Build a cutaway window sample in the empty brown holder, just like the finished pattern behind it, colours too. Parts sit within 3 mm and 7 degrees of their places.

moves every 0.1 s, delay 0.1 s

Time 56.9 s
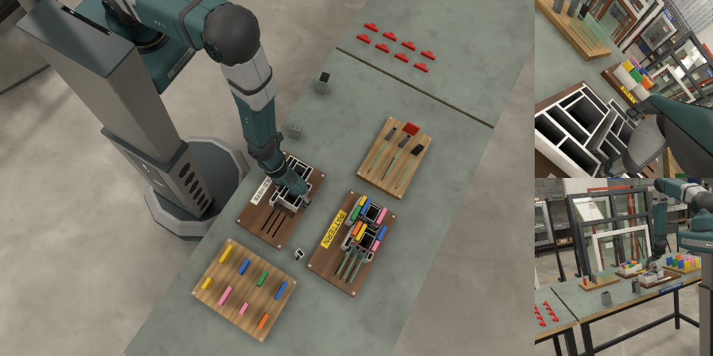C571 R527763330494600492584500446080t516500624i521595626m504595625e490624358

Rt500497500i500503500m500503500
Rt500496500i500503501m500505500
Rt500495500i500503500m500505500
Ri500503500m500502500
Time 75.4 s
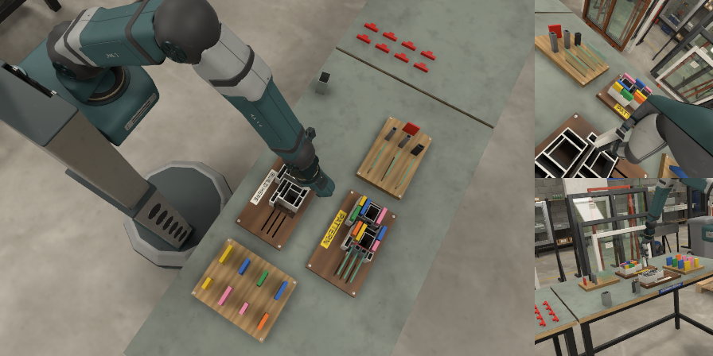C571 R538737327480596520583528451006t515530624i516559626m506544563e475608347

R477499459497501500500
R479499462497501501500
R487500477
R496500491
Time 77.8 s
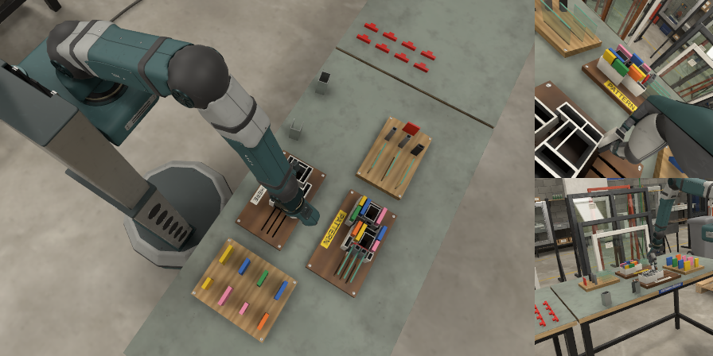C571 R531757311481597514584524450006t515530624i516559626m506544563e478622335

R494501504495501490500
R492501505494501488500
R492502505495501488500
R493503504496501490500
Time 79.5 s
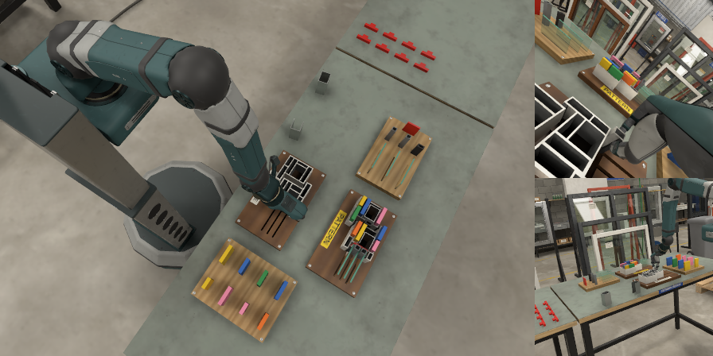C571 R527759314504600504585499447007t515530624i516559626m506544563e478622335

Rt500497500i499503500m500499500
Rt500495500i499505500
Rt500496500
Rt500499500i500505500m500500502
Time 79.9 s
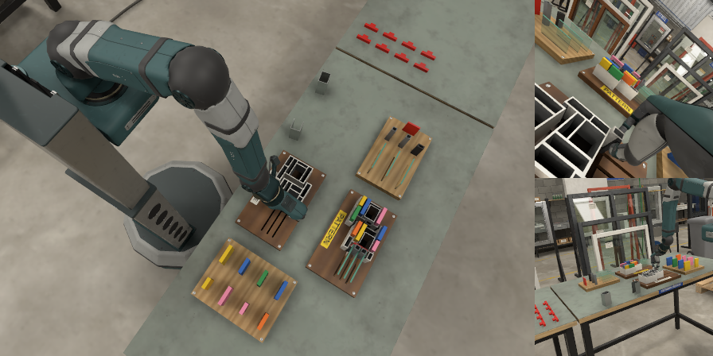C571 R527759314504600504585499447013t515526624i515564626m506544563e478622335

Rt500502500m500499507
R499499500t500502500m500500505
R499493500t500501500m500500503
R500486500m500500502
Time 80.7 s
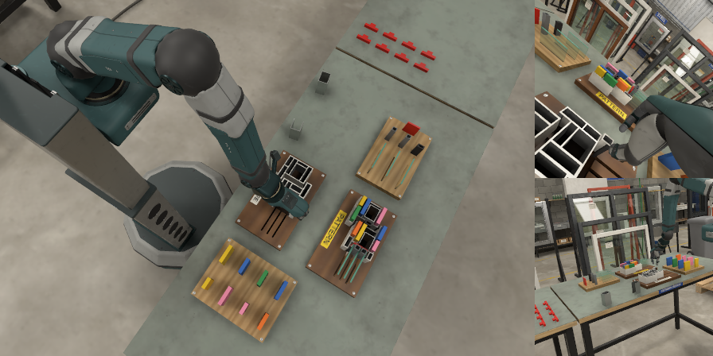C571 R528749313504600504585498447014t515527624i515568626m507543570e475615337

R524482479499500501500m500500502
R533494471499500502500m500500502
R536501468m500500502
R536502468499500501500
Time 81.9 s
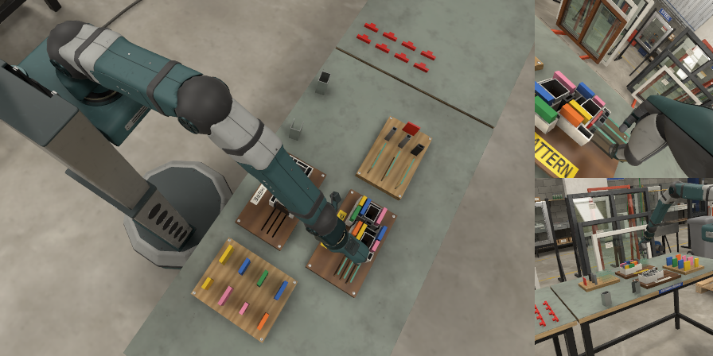C571 R562744283499600500585501448014t515527624i515568626m507544574e479633329

hold
B504500500
B512500500
B521500500
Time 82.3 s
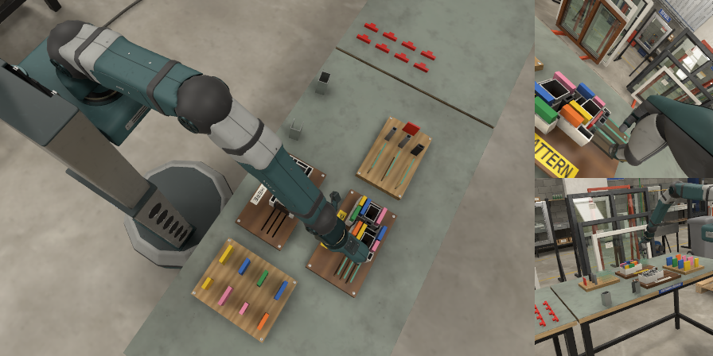C571 R563744283500600500585500448014t515527624i515568626m507544574e479633330

B529500500
B536500500
B543500500
B549500500
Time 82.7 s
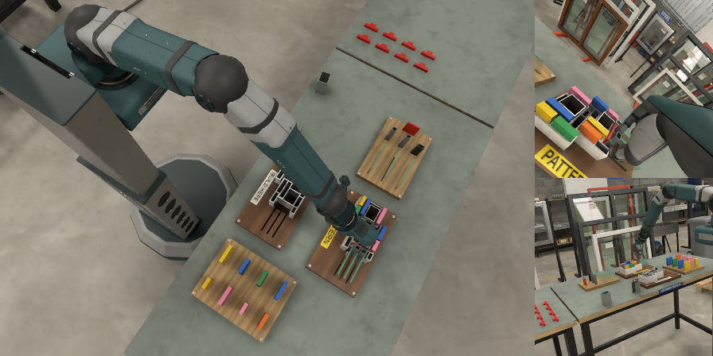C571 R570744295500600500585500448014t515527624i515568626m507544574e485633340

B555500500
B560500500
B564500500
B567500501
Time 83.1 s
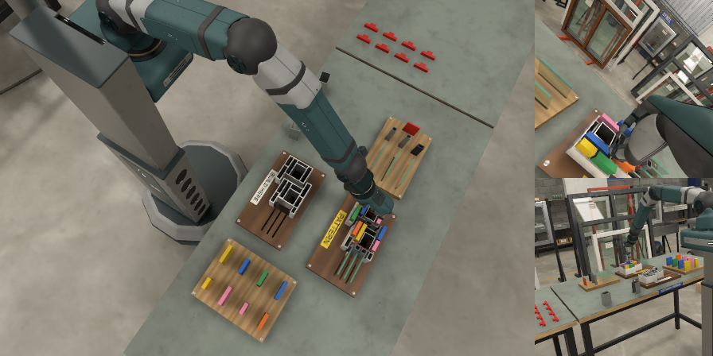C571 R585744320500600500585500448014t515527624i515568626m507544574e502633366

B569500501
B570500500
B570500500
B569500501
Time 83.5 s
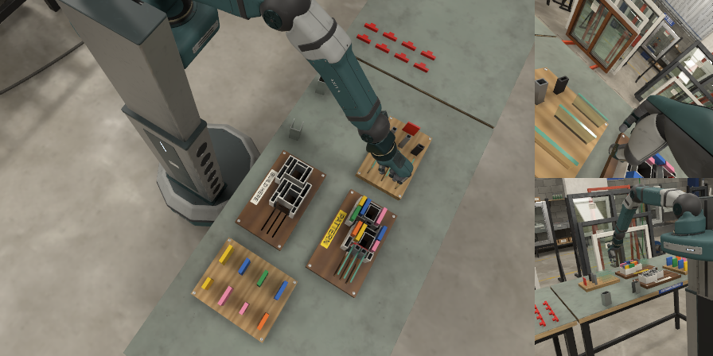C571 R599744343500600500585500448014t515527624i515568626m507544574e514633386

B567500501
B563500500
B559500500
R499500499 B554500500
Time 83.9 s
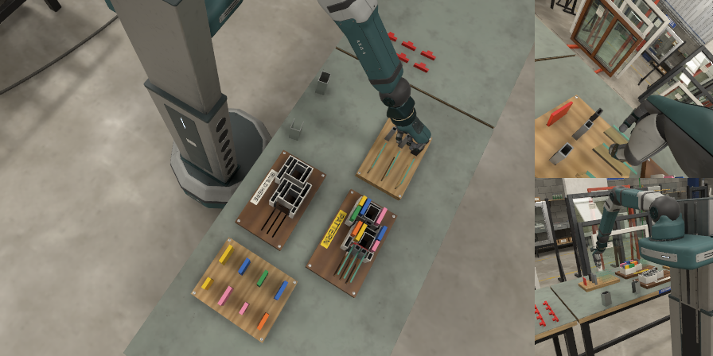C571 R615744367500600500585500448014t515527624i515568626m507544574e529633411

B548500500
B541500500
B534500500
B527500500
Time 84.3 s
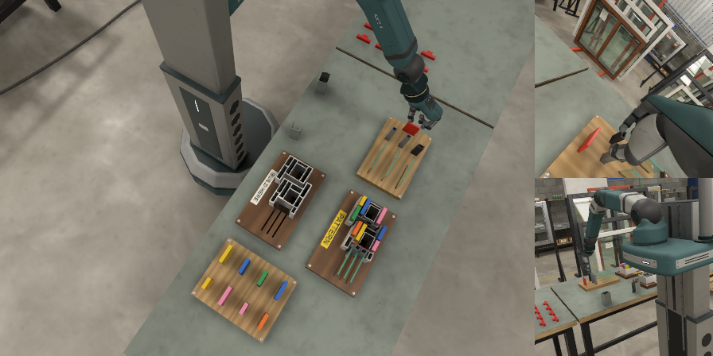C571 R625744385500600500585500448014t515527624i515568626m507544574e541633429

B519500500
B510500500
hold
hold
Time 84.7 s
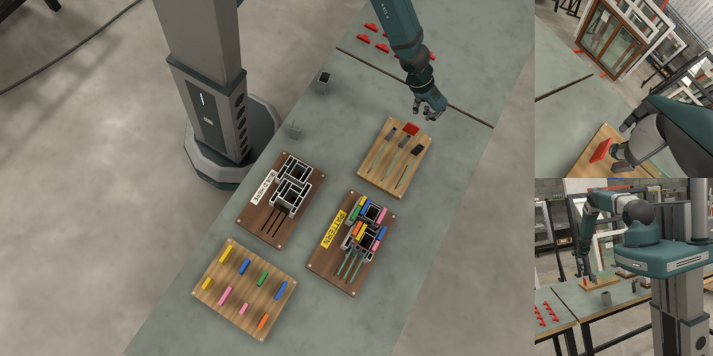C571 R629744391500600500585500448014t515527624i515568626m507544574e545633437

hold
hold
R499513499t500495500i500504499
R498525496t500483500i500516499
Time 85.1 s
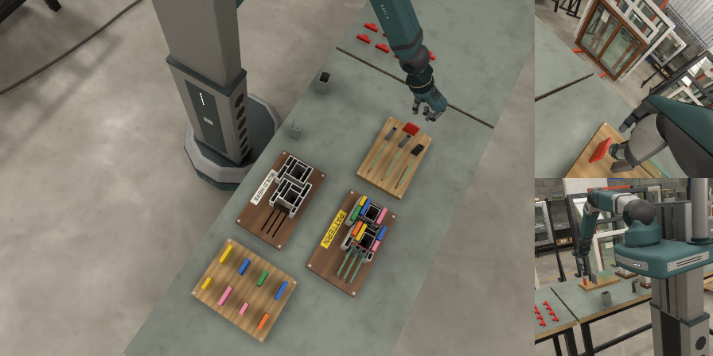C571 R629744390500600500585500448014t515527624i515568626m507544574e545633437

R498527496t500483500i500516500
R499522498i500512500
R499516499500501499500
R499512499
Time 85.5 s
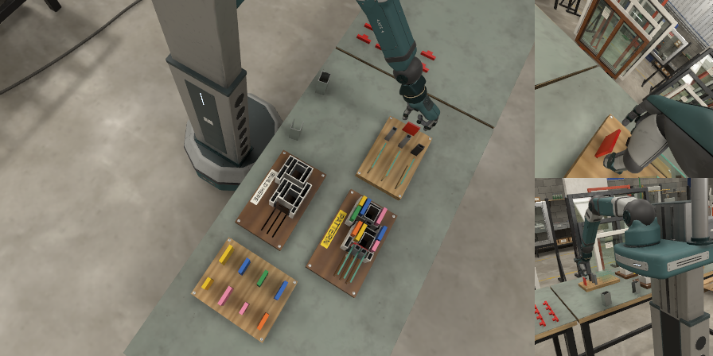C571 R628755389499600500585501448039t515510624i515584625m507544574e546642435

R500507500500500500500
hold
hold
hold
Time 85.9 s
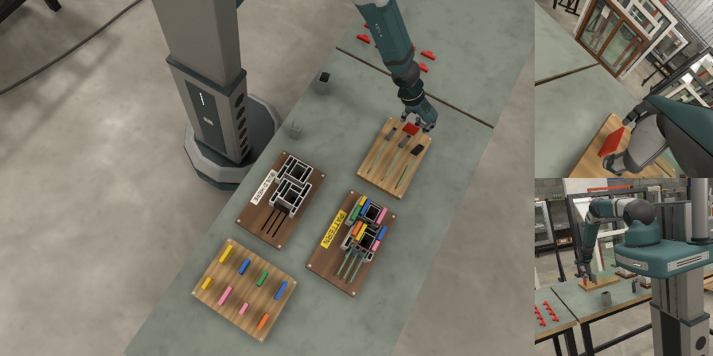C571 R628758389500600500585500447040t515509624i515585625m507544574e547645435

Rt500507500i500495500
hold
Ri500495500
Rt500504500i500495500
Rt500503500i500495500
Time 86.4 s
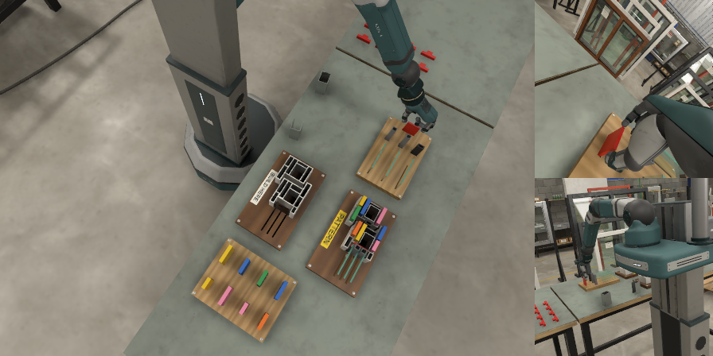C571 R628758389500600500585500447032t515515624i515580625m507544574e547645435

Rt500503500i500495500
Rt500503500i500495500
Rt500504500i500495500
Rt500502500i500498500
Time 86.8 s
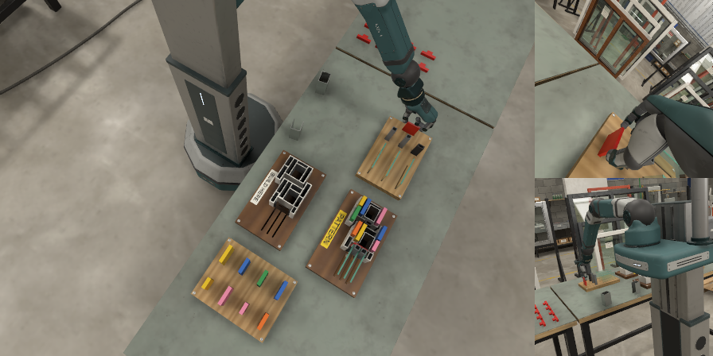C571 R628758389500600500585500447026t515518624i515575625m507544574e547645435

Rt501507499i501493499m500500498
Rt501512498i501488498m500500497
Rt501512498m500500497
R500499500t501514498i501486497m500500497
R500493500m500500497
R500485500i502486497m500500497
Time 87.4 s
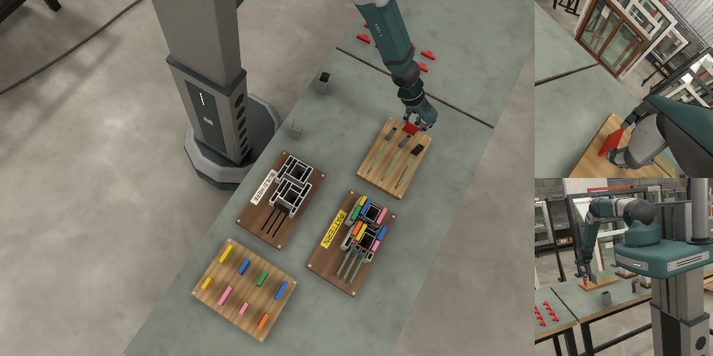C571 R628757389500600500585500447024t515519624i515573625m507544570e547645435

R499478500m500500497
R499473500
R500465500m500500497
R499460501
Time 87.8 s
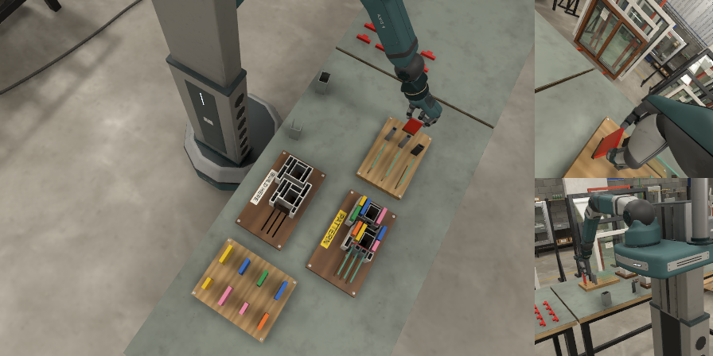C571 R628747389500600500585500447024t515519624i515573625m507544567e545634436

R492461508500500500500m500500497
R483467516500500499500
R474481524500501498500
R467495529500501497500
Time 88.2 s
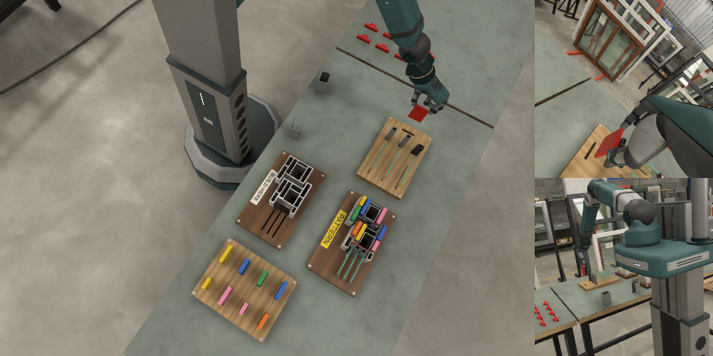C571 R624732392501600500585499447024t515519624i515573625m507544564e542621438

R465501531501501498500
R465502532501501498500
R465502533501500497500
R464501533501500497500
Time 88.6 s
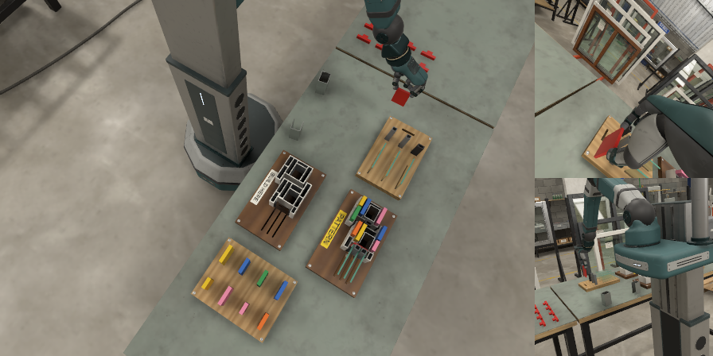C571 R608731407507600500584494446024t515519624i515573625m507544563e536606444

R464501532501500498500
R465501532501500498500
R465502533501499497500
R468502531
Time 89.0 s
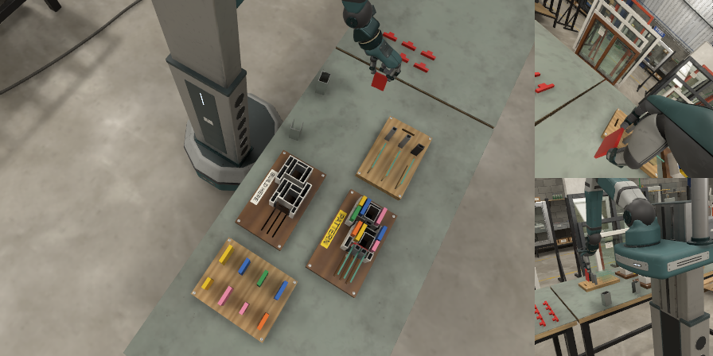C571 R594732420511599501584491446024t515519624i515573625m507544563e533600448

R480501519501500499500
hold
R501500501500500500500
R501500500
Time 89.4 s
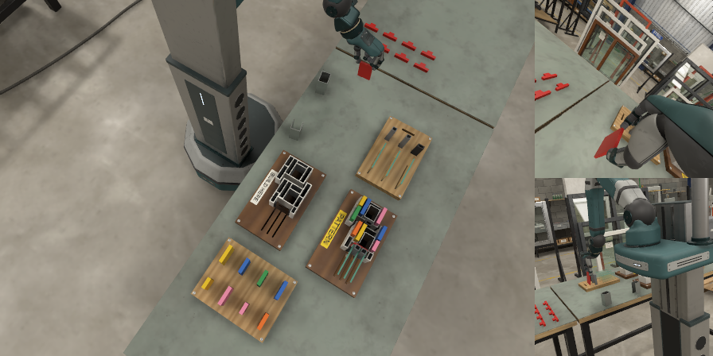C571 R585732428513599501584489446024t515519624i515573625m507544563e532598450

hold
hold
B496500500
B489500500
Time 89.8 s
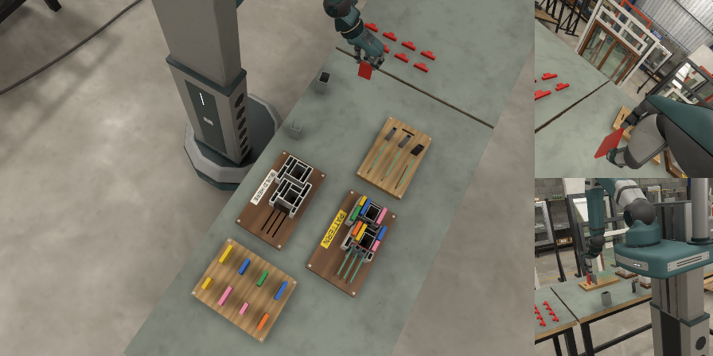C571 R585732428513599501584490446024t515519624i515573625m507544563e532598450

B481500500
B473500500
B465500500
B458500500
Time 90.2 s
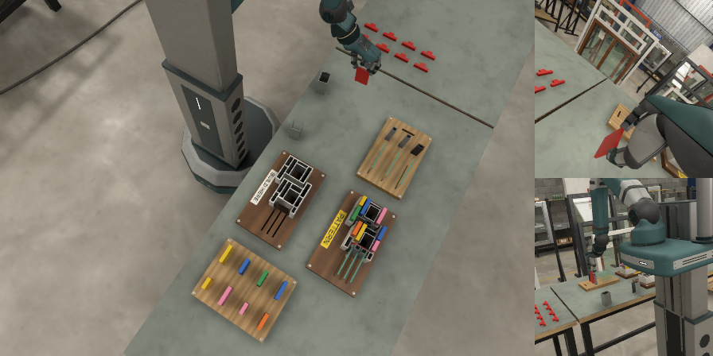C571 R581732422513599501584490446024t515519624i515573625m507544563e528598444

B452500500
B447500500
B442500500
B437500500
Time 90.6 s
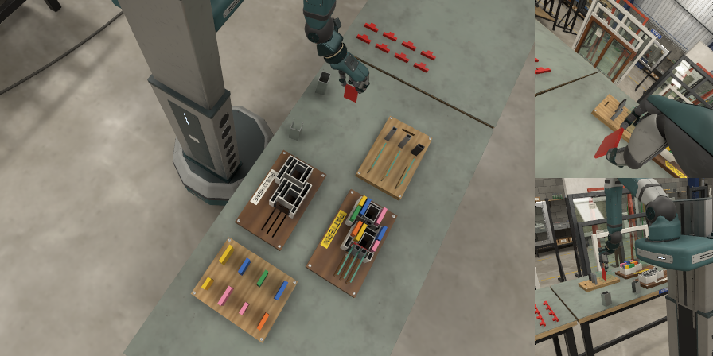C571 R571732404513599501584490446024t515519624i515573625m507544563e517598426

B434500500
B432500500
B430500500
B430500500
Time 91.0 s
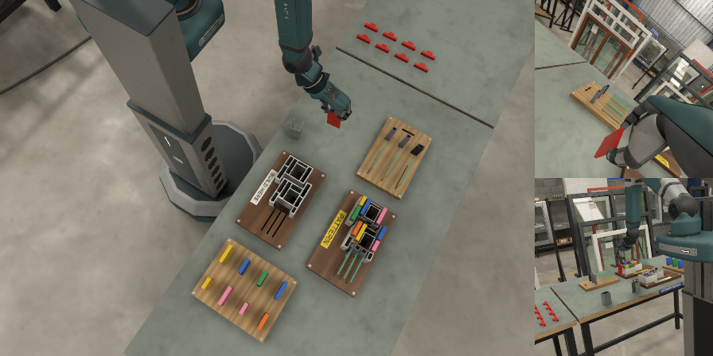C571 R555732380513599501584490446024t515519624i515573625m507544563e502598402

B430500501
B432500501
B433500500
B437500500
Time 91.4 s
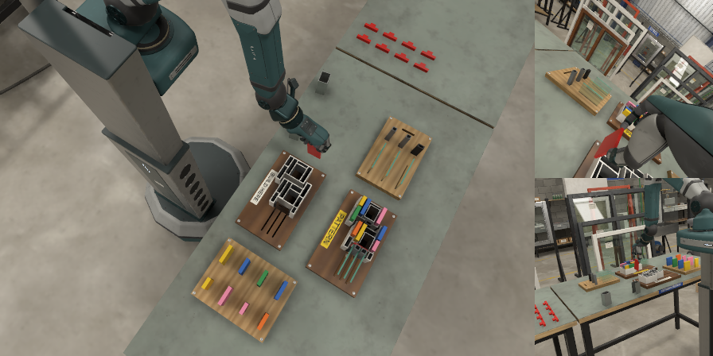C571 R539732354513599501584490447024t515519624i515573625m507544563e486598376

B441500500
B446500500
B451500500
B457500500
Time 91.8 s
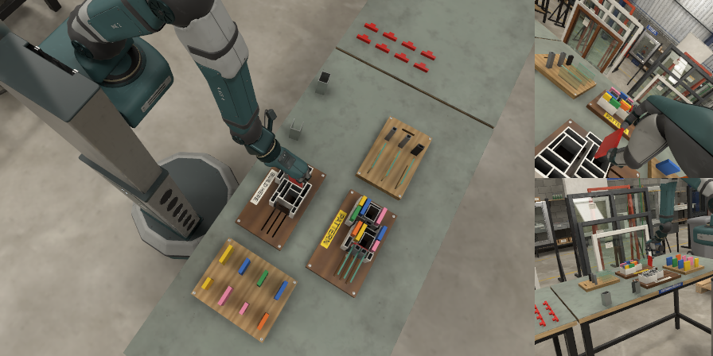C571 R525732331513599501584490447024t515519624i515573625m507544563e472598353

B464500500
B472500500
B479500500
B487500500
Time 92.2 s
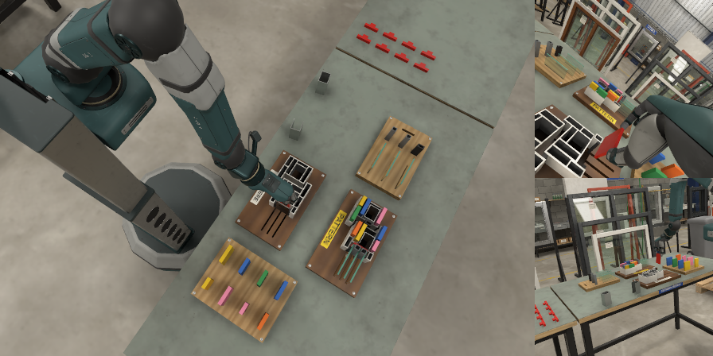C571 R517732317513599501584490447024t515519624i515573625m507544563e464598339

hold
hold
hold
hold
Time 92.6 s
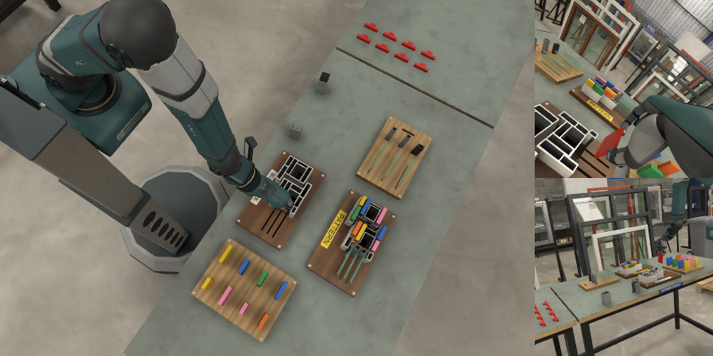C571 R515732315513599501584490447024t515519624i515573625m507544563e462598337

hold
hold
hold
R507501510501499500500
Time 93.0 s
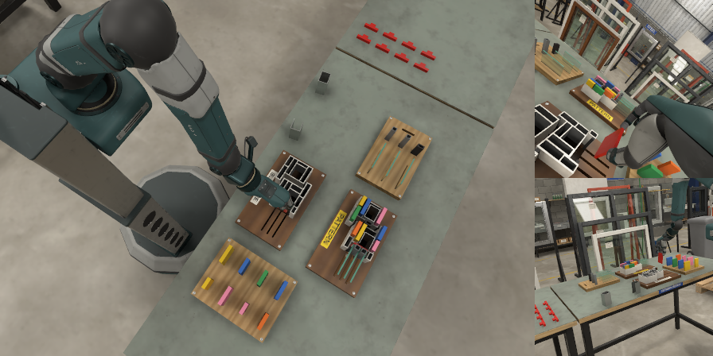C571 R515732315513599501584490447024t515519624i515573625m507544563e462598337

R512504517503498500500
R510511514
R505519507501499500500
R502527502
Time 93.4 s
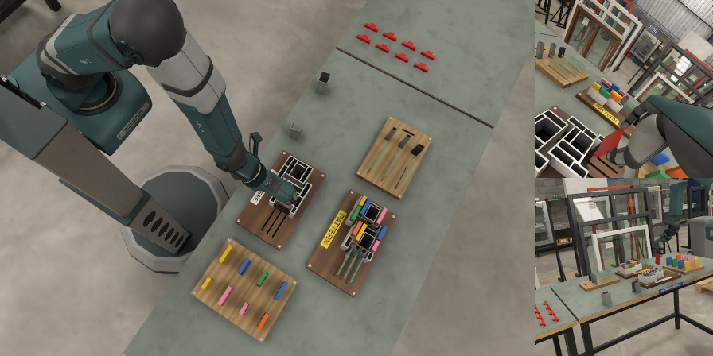C571 R519734319513599504585491448024t515519624i515573625m507544563e465600338

R501531500
R500530501
R500527501
R502519504501500499500
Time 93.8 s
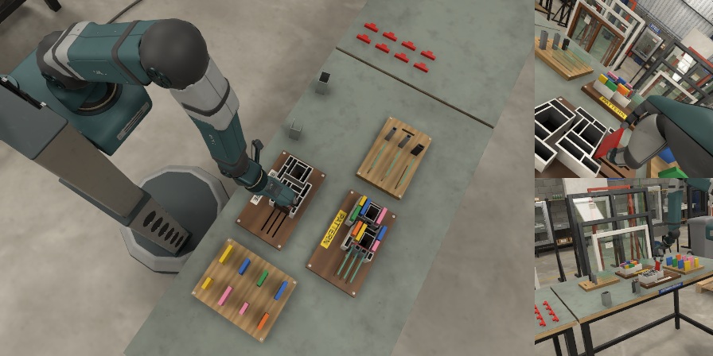C571 R519747320513599505585491448024t515519624i515573625m507544563e472611336

R503511507
R502505505
R501503502
hold
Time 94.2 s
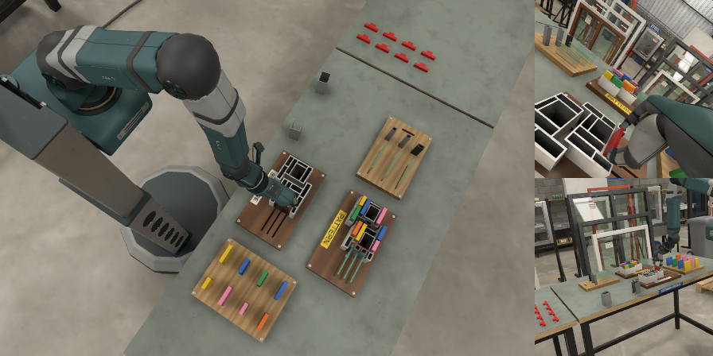C571 R520753322514599506585491448024t515519624i515573625m507544563e475617336

R500502501
R499501501
R498501502
R497501502
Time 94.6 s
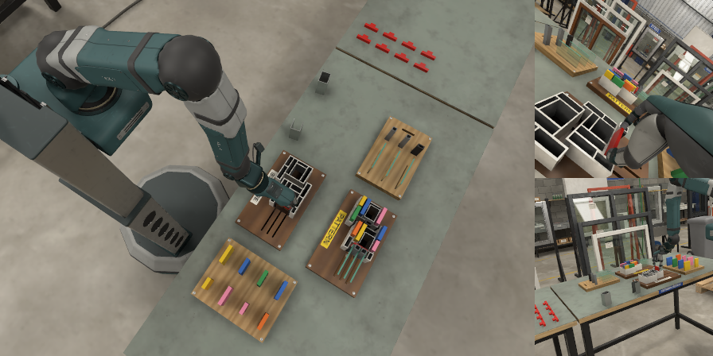C571 R520754322514599506585491448024t515519624i515573625m507544563e475617336

R498501502501500500500
R502501500502500504500
R505502498502499507500
R505501497502499507500
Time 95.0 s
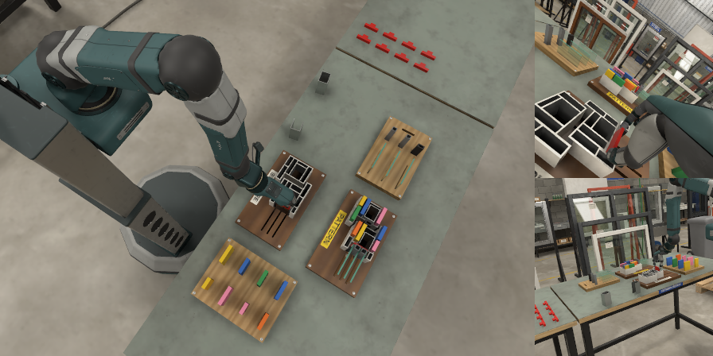C571 R520754322510599507585495448024t515519624i515573625m507544563e475617336

R504500498502500505500
R502499499501500503500
hold
Rt500514497m500501499
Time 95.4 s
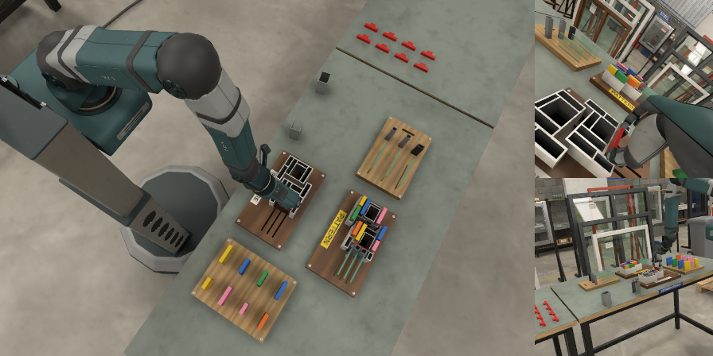C571 R521755322504599509586501449024t515519624i515573625m507544563e475616336

hold
Rt500511498i501490498m500501500
Rt500503500i500496500m500500501
Rt501499500i500501500m500499501
Rt500497500i500503500
Rt500495500i500505500
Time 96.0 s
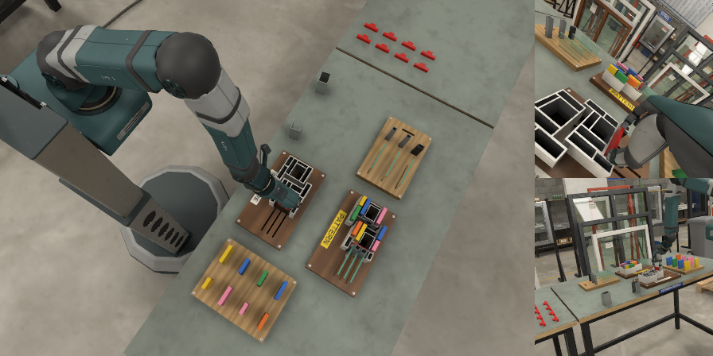C571 R521754322504599509586501449026t515518625i515574626m507545563e475616336

Rt500495500i500505500m500499505
Rt500497500i500503500m500499507
Rm500499507
Rm499500506
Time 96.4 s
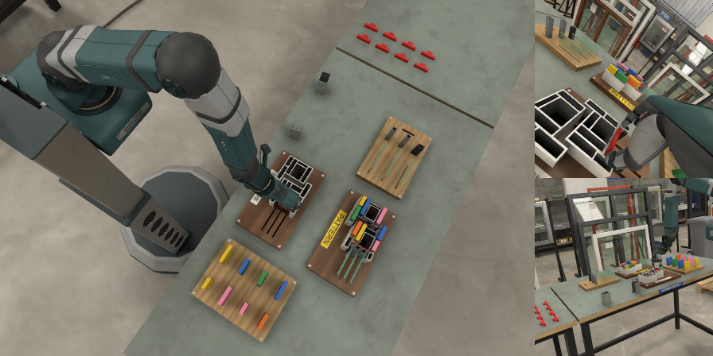C571 R521754322504599509586502449033t515514625i515580625m507543568e475616336

R500497500
R500493500
R500491500m500501501
R500491500
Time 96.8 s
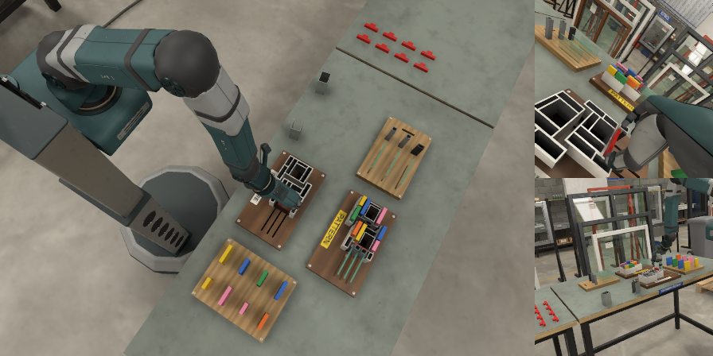C571 R521752322504599509586501449033t515513625i515580625m506543573e474614336

R500494500
hold
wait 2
Rt500498501i501504501m500500505
Rt500490501i502512501m499503521
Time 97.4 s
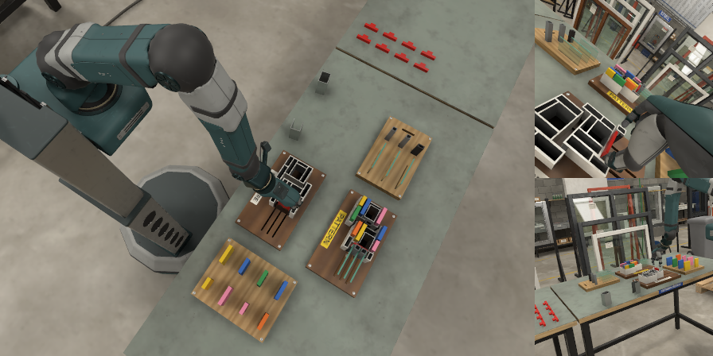C571 R521750322504599509586502449033t515513625i515580626m506544574e473613337

Rt501481500i504520500m498525542
Rt501478498i505520498m498548543
Ri504511498m499557528
Rt500492498i502506498m500534510
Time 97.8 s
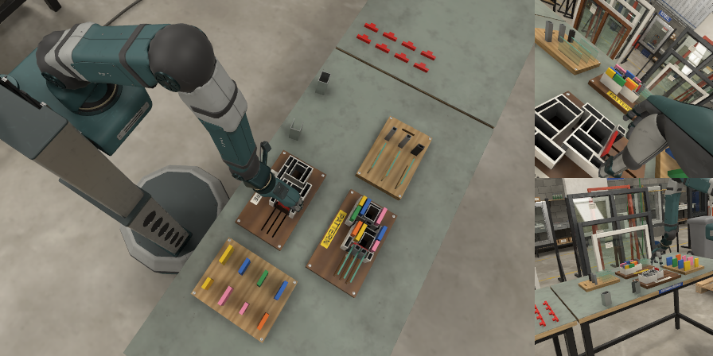C571 R521750322504599509586502449072t515496625i519600626m504565616e473613337

Ri501503499m500519500
Rm500508499
R501498498t500505501i500493501m500495499
R503490488499501500500t500511501i500484501m500488500
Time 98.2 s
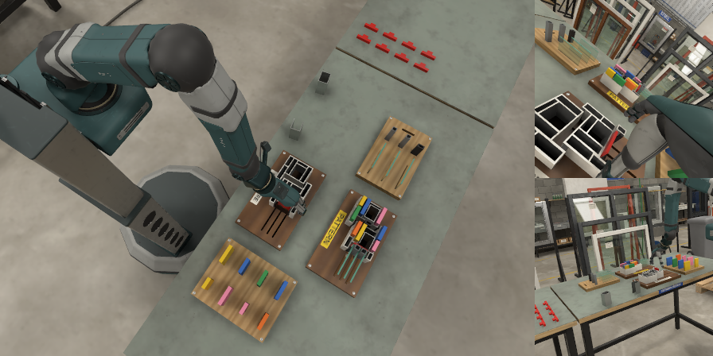C571 R521750322504599509586502449096t515488623i521606624m504604625e473613337

R506482475498501501500t500515501i500485501m500487500
R509486463496501502500t500513500i500488500m500487500
R510494455496501502500t500512500i500488500m500488500
R511498452496501502500t500512500i500488500m500488500
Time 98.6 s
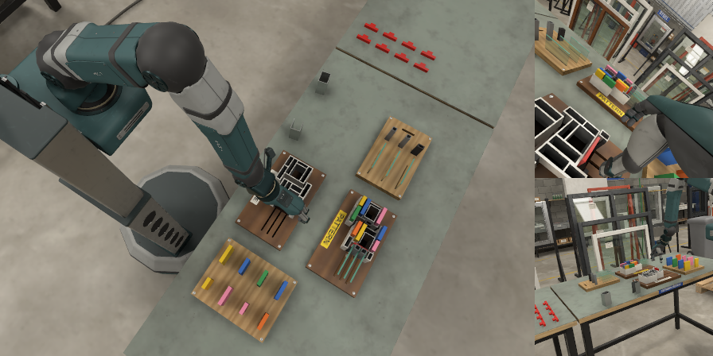C571 R524745312502600506585501448071t515503624i521589625m504590625e470610333

R511499451495501502500t500513500i500488500m500488500
R511498451495500501500t500511500i500488500m500488500
R511498451495500502500t500510500i500488500m500488500
R511498451496500502500t500509500i500495500m500493500
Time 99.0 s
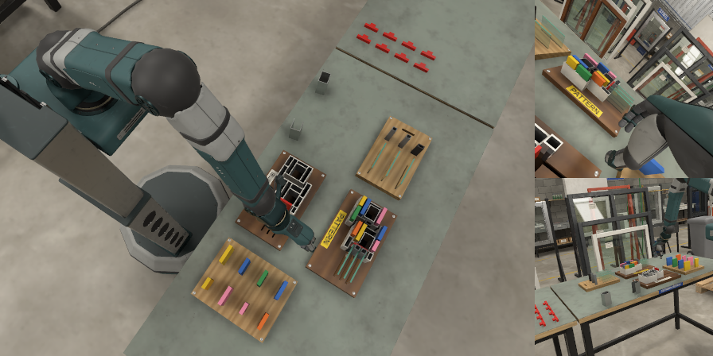C571 R530744288499600499585500447038t515518624i521571625m504572625e468616323

R511499451496500502500t500509500i500495500m500495500
R511498451495499502500t500502499i500496499m500499499
R510498455496499502500t501511497i500489498m500494499
R505499472497499501500t500503499i500498499m500499500
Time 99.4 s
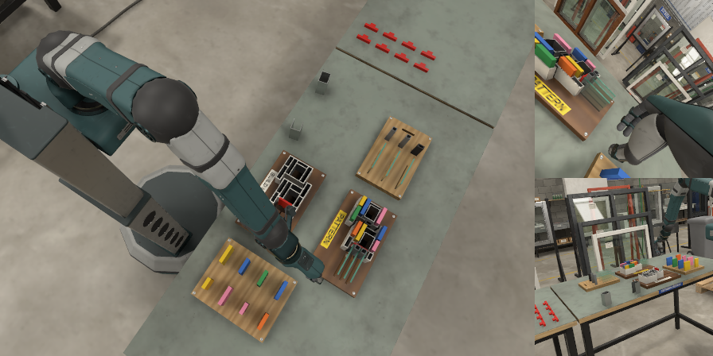C571 R534744269495600494585500447024t515527624i521565625m504566625e467622318

R501499490t501510498i500495499m500497500
Rt499497501i500503501m500501500
Rt500504499i500498499m500498499
Rt499495502i500505501m500501501
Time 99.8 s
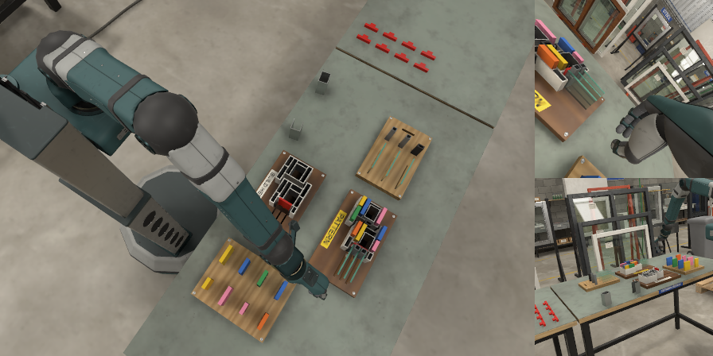C571 R535744262494599491585500448013t516534623i521560624m504564625e466625315

B504500500
B512500500
B521500500
B529500500
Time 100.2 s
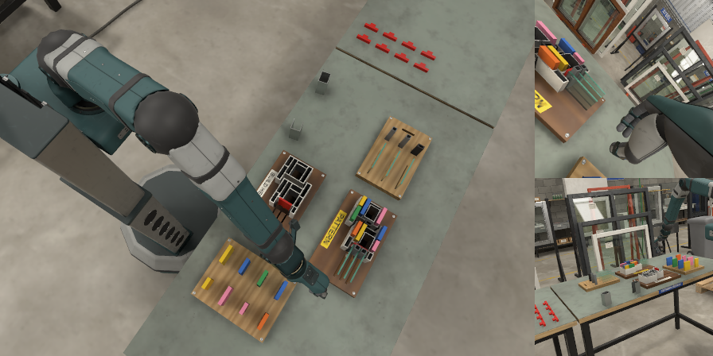C571 R537744264495599491585500448020t515529624i521564625m504564626e469625319

B536500499
B543500499
B550500499
B556500499
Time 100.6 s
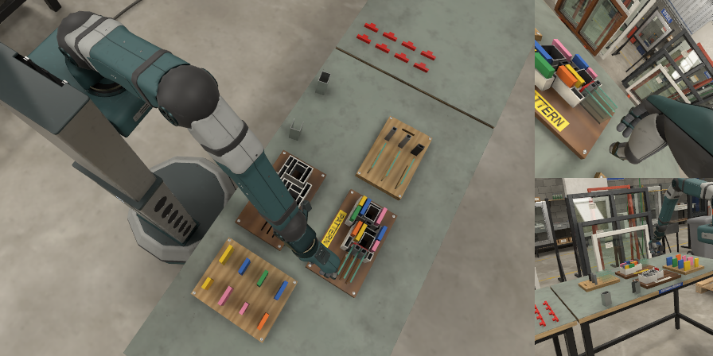C571 R544744276495599491585500448021t515529625i521565625m504565626e476625330

B561500499
B565500499
B567500499
B568500499
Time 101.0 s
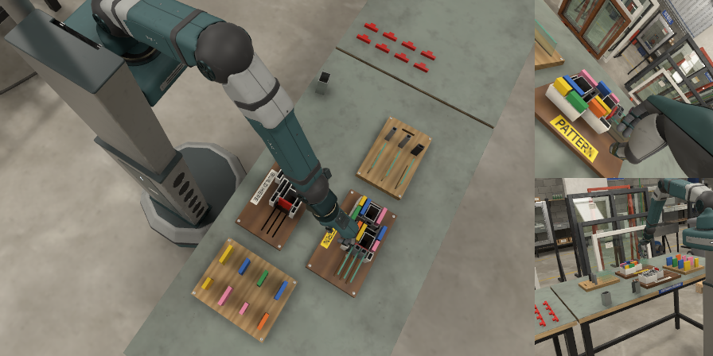C571 R558744299495599491585500448021t515529625i521565625m504565626e489625352

B569500499
B570500499
B568500499
B565500499
